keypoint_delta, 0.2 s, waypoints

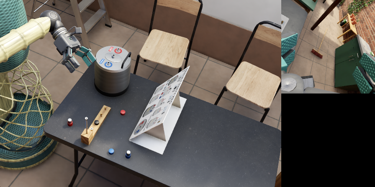R -124 984 956, 66 41 -63, -45 -45 -77, 112. Camera 1535, 8 76 64, 99 -10 0

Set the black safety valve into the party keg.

R509520504494513521513517509
